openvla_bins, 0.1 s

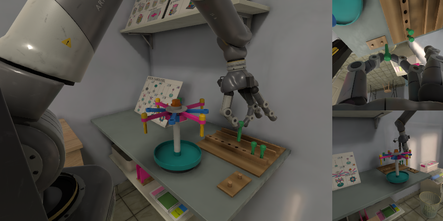R 257 38 589, 16 97 18, 95 -20 24, 14, tips 0 -20 175, 30 103 173, 0 17 177, -30 105 172. Base. Camera 444, -4 -94 -33

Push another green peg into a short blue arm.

117 122 111 126 140 132 0 128 128 128 128 125 129 128 128 128 128 128 128 128 128 128
